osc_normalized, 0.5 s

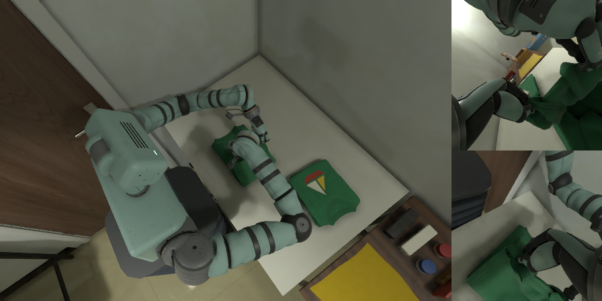R 357 29 938, 1 -21 -98, -5 98 -21, 0, tips 15 37 102, 18 49 106, 3 46 105. L 477 31 940, 1 -21 -98, -5 98 -21, 0, tips 14 -36 102, 18 -48 106, 3 -45 105. Base. Camera 207 -332 1859, 12 40 -91, 84 -53 -12

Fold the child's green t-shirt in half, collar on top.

[-0.009, 0.306, -0.148, -0.189, -0.005, -0.006, 1.00, 0.000, 0.000, 0.000, 0.000, 0.000, 0.000, 0.000, 0.000, 0.000, -0.012, 0.310, -0.148, -0.182, -0.002, 0.002, 1.00, 0.000, 0.000, 0.000, 0.000, 0.000, 0.000, 0.000, 0.000, 0.000, 0.000, 0.000, 0.000]
